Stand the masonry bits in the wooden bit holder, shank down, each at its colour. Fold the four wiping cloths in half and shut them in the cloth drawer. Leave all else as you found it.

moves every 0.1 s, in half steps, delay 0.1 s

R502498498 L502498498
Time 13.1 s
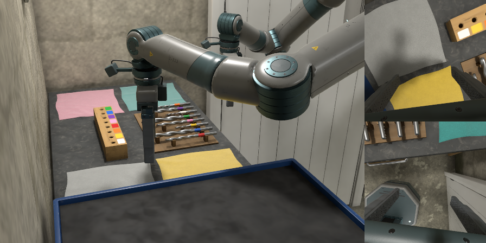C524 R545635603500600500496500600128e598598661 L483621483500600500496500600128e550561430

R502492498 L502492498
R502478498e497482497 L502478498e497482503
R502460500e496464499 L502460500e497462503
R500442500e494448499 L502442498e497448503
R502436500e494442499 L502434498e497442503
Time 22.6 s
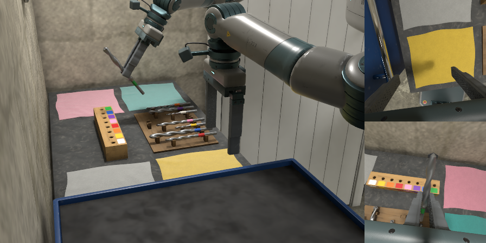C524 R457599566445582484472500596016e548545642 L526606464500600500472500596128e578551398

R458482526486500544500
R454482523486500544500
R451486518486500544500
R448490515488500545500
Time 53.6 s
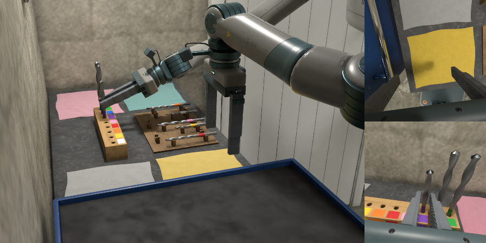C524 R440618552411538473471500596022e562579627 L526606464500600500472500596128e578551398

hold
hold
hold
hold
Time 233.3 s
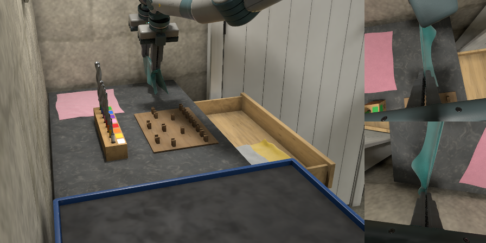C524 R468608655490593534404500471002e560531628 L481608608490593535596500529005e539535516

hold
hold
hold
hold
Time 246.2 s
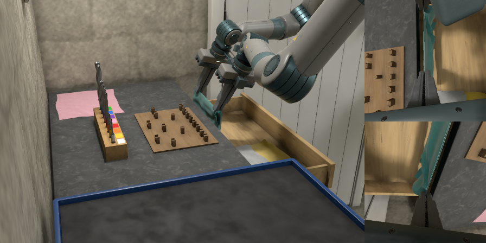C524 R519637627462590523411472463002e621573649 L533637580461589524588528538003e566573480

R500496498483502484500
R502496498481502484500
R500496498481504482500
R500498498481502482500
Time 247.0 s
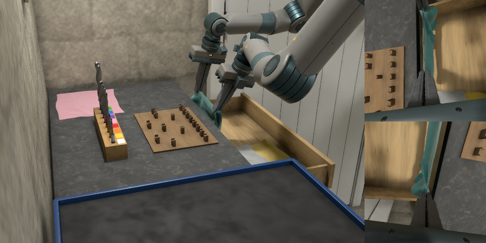C524 R519637627478597507407481470002e615570650 L533637580461589524588528538003e566573480

R502496498495500495500
hold
R500498500
R500498500
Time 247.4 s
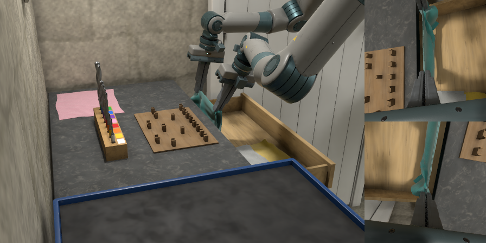C524 R519636627481598503406483471002e613569650 L533637580461589524588528538003e566573480

hold
L501498496
R500496498503500503500
R500496498507500506500 L501498496498500500500
R502496498513500507500
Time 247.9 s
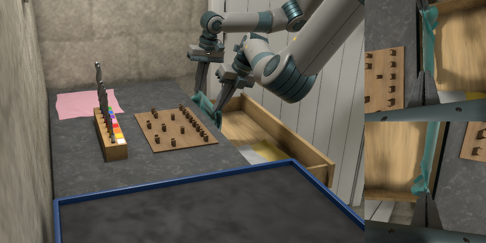C524 R519637627481598503406483471002e613569650 L533637580461589524588528538003e566573480

R502496500516500510500 L503500497496500499500
R502496500522500513500 L502500498495500497500
R502496498526498514500 L502500498493500496500
R502496498529498516500 L500500498493500496500
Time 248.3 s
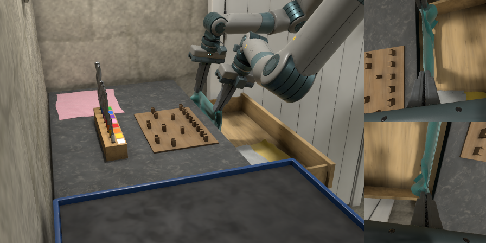C524 R519636627477597511407481469002e614570650 L533637580462590523588528537003e566573480

R500494498529498516500 L501500496493500496500
R500496498529498516500 L501500496493500496500
R500494498529498516500 L501500496493500494500
R502496498528498514500
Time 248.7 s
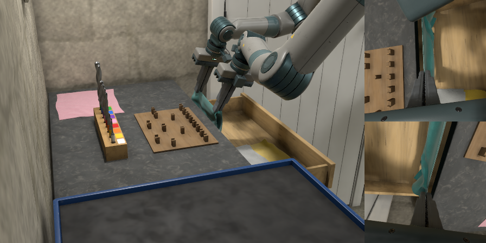C524 R519636627469592525409478465002e617572648 L533637580464591519589528536003e565572483

R500496498526498514500 L502500498495502497500
R500496498520498510500
R500496500515498507500 L502500498496500499500
R502496500509498504500
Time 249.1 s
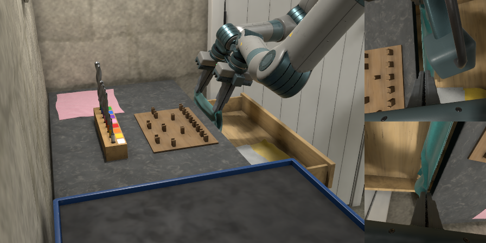C524 R519636627462585536411477461002e618574646 L533637580466592517590527535003e564572484

hold
R502498500503500503500
hold
hold
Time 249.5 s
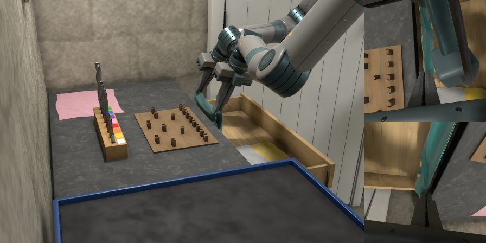C524 R519635627460583539412477459002e618574645 L533638580466593516590527535003e564572485

hold
hold
R502502498 L503502497
R504508501 L505508497
R510516502 L509516498
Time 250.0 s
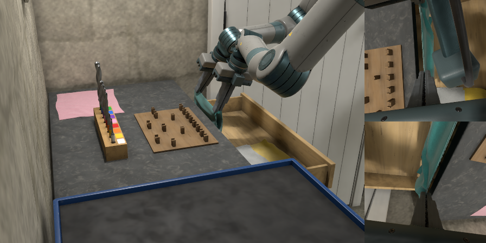C524 R519636627460582540412476459002e618574645 L533638580466593516590527535003e564572485

R514522503 L512524501
R522526505500500498500 L516528501500500498500
R525526507 L520530502
R531524509 L525528505
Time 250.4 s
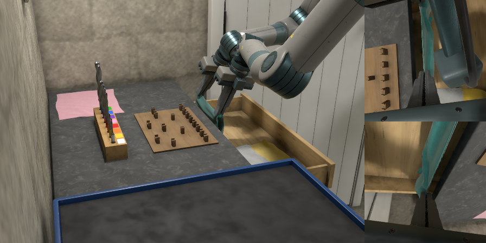C524 R521639627460583540412477459002e620575645 L535642581467593516590526535003e565573486

R533520509500502498500 L529526506500502498500e510506508
R537516510501502496500 L533522507
R537512510 L535518508501502496500
R539510510501502496500 L537514508
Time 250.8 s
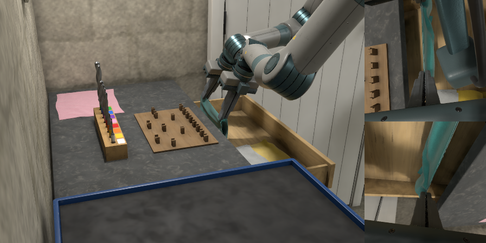C524 R527643629462583540411478460002e624575646 L539646582468593517591525534003e568574486

R539508510501502496500 L539512508503500497500
R539510510501504496500 L539510508503500497500
R539512510501504496500 L539510508503500497500
R537514510501502496500 L540510506501500496500
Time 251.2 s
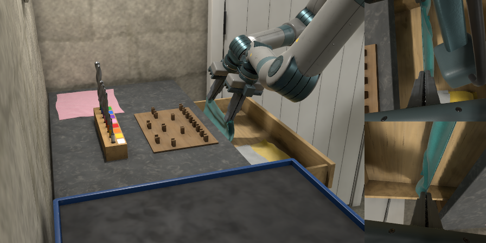C524 R532645631464584540410480461002e627576648 L545648584470593518591523534003e570576487

R537516510501502496500 L539512508501502496500
R537518510501502496500 L537514508501502496500
R537520510 L537516508503502497500
R535520509501502496500 L537516508503500497500
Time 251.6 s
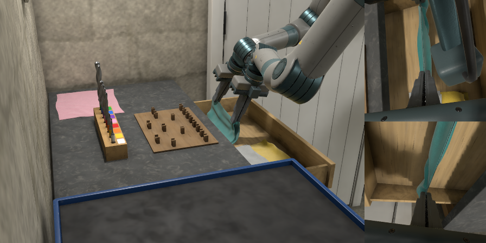C524 R539648633466585541409482462002e632576650 L551651586472594519592521533003e574578488

R535520509 L537518508503500497500
R533522507499502496500 L537518508501500496500
R533522507 L535520508501500496500
R531522507499502496500 L535520508501500496500
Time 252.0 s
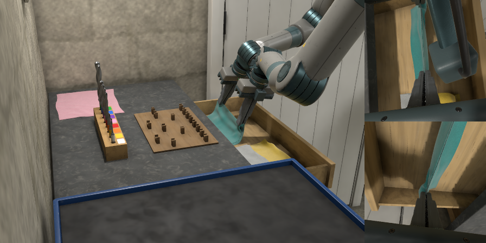C524 R543651634468586541408484463002e635576650 L556653587474594520592519533003e576579489

R533522509 L535520508503502497500
R533524509501502496500 L535520508
R533524509 L533520507503502497500
R531524507500502498500 L533522507
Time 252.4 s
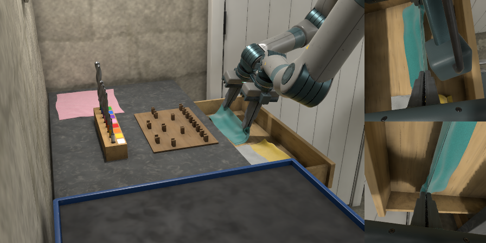C524 R548655635470586541408485464002e638576651 L561657589475594522593517533003e580581490

R531524507500502498500 L533522507e512504509
R531526509 L533522507502500498500
R529524508499502496500 L531520507503500497500
R525522505 L530520504
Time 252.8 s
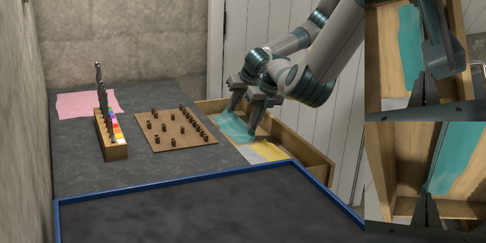C524 R553660637472587541407486465002e641576651 L567661590477595523593515533003e582582491

R522518505 L524516503
R518514504 L520512502
R514508503 L514508501
hold
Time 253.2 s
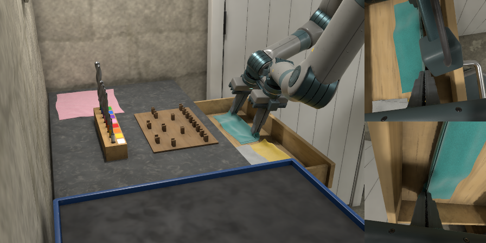C524 R556663638473587540407487466002e643576652 L570663591478595523593514533003e585583492

hold
hold
hold
R502498500500500498524 L502498498500502498523
hold
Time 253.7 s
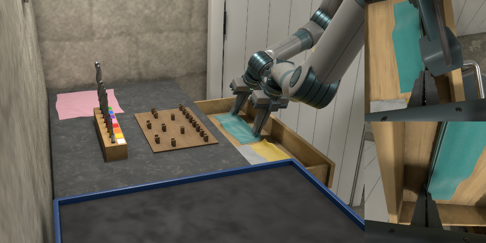C524 R557663638473588540407487466002e643576652 L571664591478595523594514533003e585583492

R500498498
L500498500500500500500
hold
L500498498
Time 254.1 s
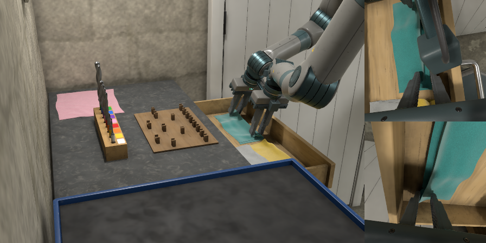C524 R557663638474588540407488466026e643576652 L571664591479595524594513532026e585583492

R502498498
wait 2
R500490498 L500490498
R501480496 L501480496
R499462496498500502500 L499462496
R497448493494500501500 L497450493
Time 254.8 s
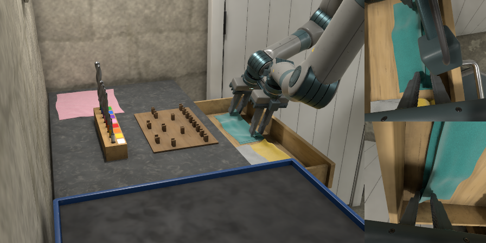C524 R557662638474588540407488466026e643576652 L571663591479595523594513532026e585583492

R493438492492500500500e502486521 L493440492500500502500
R491434492490500498500e497484522 L491434492
R487432493488500497500e493484523 L487432493
R483430494486500497500 L483430494500498502500
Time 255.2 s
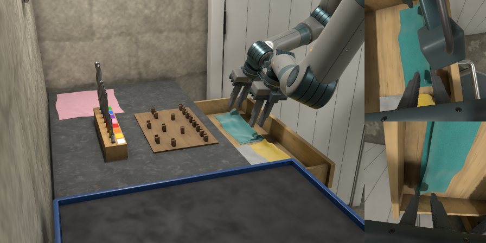C524 R556654637474589537407487466026e644574655 L570655590478595523594514532026e583582490

R479430493484498499500 L481432494499498504500
R477432493484498499500 L479434493
R478440495486498499500 L479440493
R480450496488500499500 L480450496500500502500
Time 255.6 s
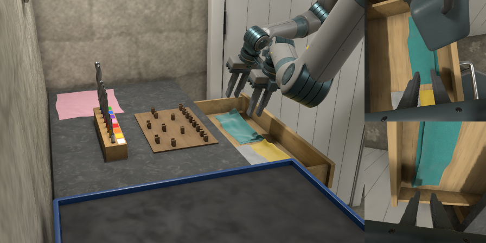C524 R553643636475592530407485467026e642570660 L567644590477595523593515533026e579580489

R485462495490500498500 L484462497500500502500
R489472496492500498500 L489474496
R495482497 L495484497
hold
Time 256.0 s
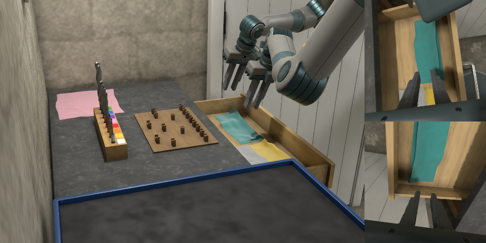C524 R550637636475594524407484467026e639568663 L564637589476594523593516533026e576579489

hold
hold
hold
R487492495503500503500 L487492493502500502500
R471486490505500505495 L471486490501498504495e480488490
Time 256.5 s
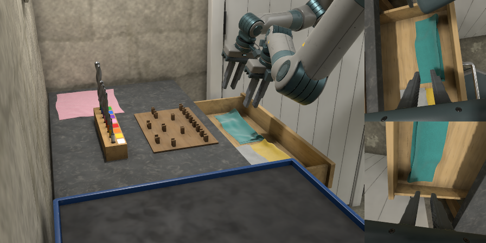C524 R549636636476594523407484467026e639568663 L564636589476594523593516533026e576579489

R446476482510498508500 L446474482503498507500
R425466478514498511496 L425466478504498509496
R407460474516496512500 L407458476506498509500
R397454476517496514497 L399452476506498509496
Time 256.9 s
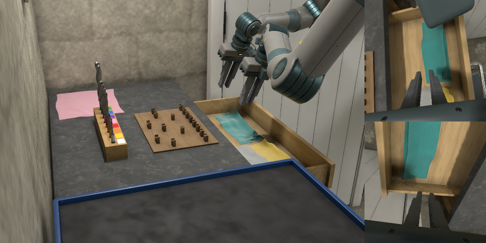C524 R543633634472592526408482466017e634569660 L557634587473593523592518534018e572577487

R394450479517496514500 L394448479506496511500
R392448481517496516497 L394448481506496511497
R390446487516496514500 L393448485506496511500
R392446489514496513500 L392446489506496511500e448462487
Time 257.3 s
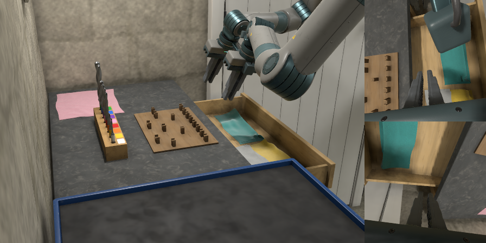C524 R526626631465587534410479462011e621570654 L540626584467591526591522536011e565572482

R391444495512494513500 L391446493504496511500
R392446499510494512497 L392444499504496511497
R392444506508494512500 L392444506502496511500
R395444512504494511500 L393444512502496511500
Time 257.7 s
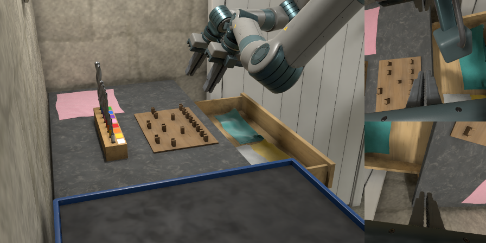C524 R508618630459582539412476459006e608567649 L523618583462588527588527538006e557566481

R396442519501494513500 L396442519500496510500
R397444525499494512500 L397444523498496510500
R397446525497494512500e441466489 L396446527497496512500
R396448527497492512494e443466488 L394450527497494514494
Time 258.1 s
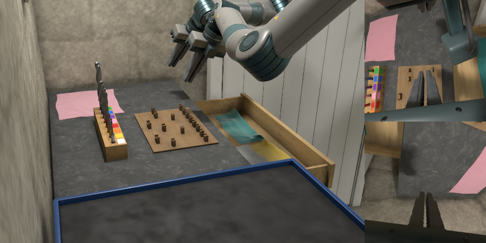C524 R492610633453579539415471456006e598562648 L506610586456586526586531540006e550560485

R395452525497492514500 L394452527497494514500
R393454524497490516500 L391454524497492516500
R389458521497490516500 L389458523496492518500e468448556
R387460521496488518500 L387462521496492520500
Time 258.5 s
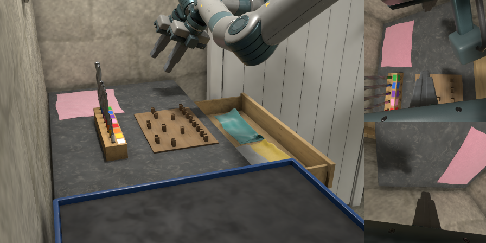C524 R474602637446576536419465453000e589557646 L489602590450583523582538542000e545553493

R386464519494488519500 L386466519493492521500
R386468517493486521500 L384470516493490521500
R384470516493486521500 L384472516493490523500
R386472515495486522500 L385474512495490523500
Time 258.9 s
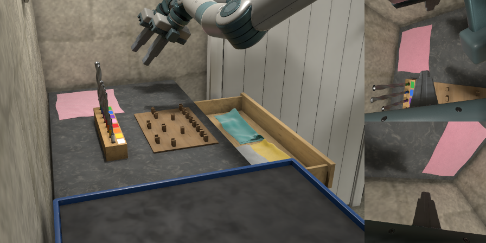C524 R456597641438572530426457449000e581550643 L470597594441579518576547545000e541545502

R396476510495486522500 L396478510495490523500
R412482508496488520500 L410482507496492520500
R434486504497490516500 L434486504497494516500
R456488503 L455488501497496512500
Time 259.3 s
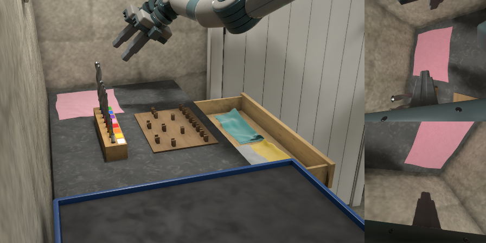C524 R439594643428566523435448445000e572544638 L453594596431572512568557547000e540538513

R476490499499496506500 L476492499
R492494498
hold
hold
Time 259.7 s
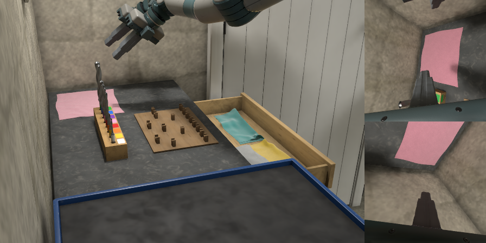C524 R432593644425563520439444444000e568540636 L446593597428568510564561547000e540536518

hold
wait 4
R505500497 L503500497
R505508497e494508491 L503510497e500504510
R503522497e494524491 L503524497e500518510
